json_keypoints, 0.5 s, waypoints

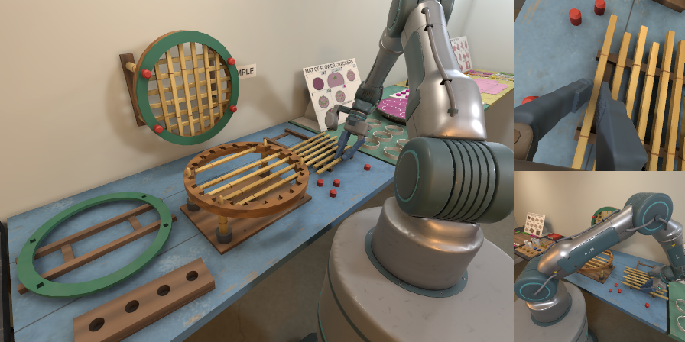R 471 -294 27, -10 50 -86, 98 18 -1, 12. Base. Camera -91 427 516, 71 -45 -54, -53 -85 0
{"arm": {"points": [482.9, -353.8, 130.0, 455.7, -296.7, 26.7, 486.7, -291.1, 26.5]}, "base": [0.0, 0.0, 0.000]}

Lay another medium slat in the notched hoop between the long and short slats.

{"arm": {"points": [484.4, -334.4, 198.2, 463.5, -276.2, 94.9, 483.2, -272.8, 94.7]}, "base": [0.1, -0.1, 0.000]}
